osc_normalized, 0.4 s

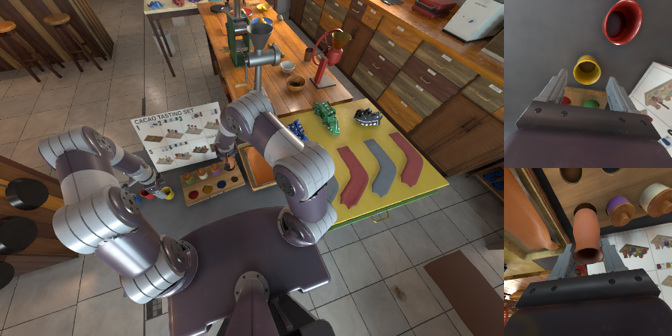R 493 -39 137, 33 0 -94, 1 100 0, 49. L 429 303 87, 1 -1 -100, 100 8 1, 73. Base. Camera 6 -18 845, 47 -15 -87, -30 -96 0

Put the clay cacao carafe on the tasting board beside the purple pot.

[0.004, 0.004, -0.058, 0.000, 0.000, 0.000, 0.05, 0.000, 0.000, 0.000, 0.000, 0.000, 0.000, -0.56, 0.000, 0.000, 0.000]
